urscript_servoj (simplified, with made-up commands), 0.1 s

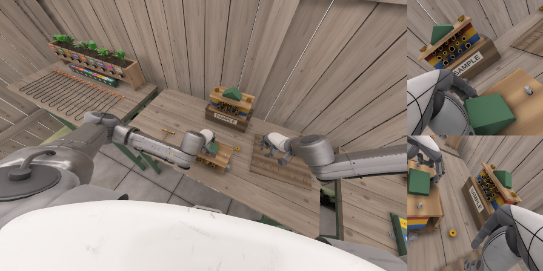R joints 79 72 -129 134 -7 -41 103, 464 -210 200, 0 0 -100, 86 50 0, 10, tips 16 32 134, 16 69 136, 7 47 80, -11 44 71. L joints 45 42 -90 126 4 -78 90, 478 56 136, 3 -1 -100, -97 26 -3, 59, tips 12 -13 134, 26 -88 135, 7 -88 135, -11 -44 71. Torso joints 903. Base. Camera 125 12 769, 55 11 -83, 19 -98 0
right: servoj([1.3769, 1.2549, -2.2463, 2.3373, -0.1221, -0.7156, 1.8039])
right: rq_move(231)
right: set_thumb([0.016, 0.032, 0.134])
right: set_index([0.016, 0.069, 0.136])
right: set_middle([0.007, 0.047, 0.080])
right: set_ring([-0.011, 0.044, 0.071])
left: servoj([0.7926, 0.7334, -1.5716, 2.1955, 0.0734, -1.3630, 1.5786])
left: rq_move(111)
left: set_thumb([0.012, -0.013, 0.134])
left: set_index([0.026, -0.088, 0.135])
left: set_middle([0.007, -0.088, 0.135])
left: set_ring([-0.011, -0.044, 0.071])
set_torso([0.903])
set_base([0.000, 0.000, 0.0000])

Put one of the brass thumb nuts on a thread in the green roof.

right: servoj([1.3630, 1.2196, -2.2322, 2.3109, -0.1145, -0.7267, 1.8208])
right: rq_move(229)
right: set_thumb([0.016, 0.031, 0.134])
right: set_index([0.016, 0.070, 0.135])
left: servoj([0.8100, 0.7408, -1.5712, 2.2163, 0.0902, -1.3760, 1.5829])
left: set_thumb([0.012, -0.014, 0.134])
left: set_ring([-0.011, -0.044, 0.072])
set_torso([0.904])
set_base([0.000, 0.000, -0.0003])
